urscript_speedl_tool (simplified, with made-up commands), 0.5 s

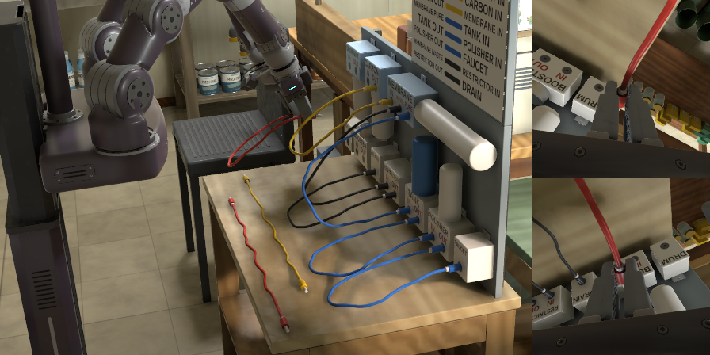R 56 712 1982, 35 91 21, -8 -20 98, 12. L 30 752 2118, 44 89 -7, -39 27 88, 12. Base. Camera 903, -3 40 91, 100 6 0

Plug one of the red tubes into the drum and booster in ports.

right: speedl(in_tool([-0.034, 0.034, 0.204, -0.25, 0.05, -0.15]), a=5)
right: rq_move(254)
left: speedl(in_tool([-0.038, -0.045, 0.148, 0.20, 0.11, 0.30]), a=5)
left: rq_move(255)
set_base([0.000, 0.000, 0.000])
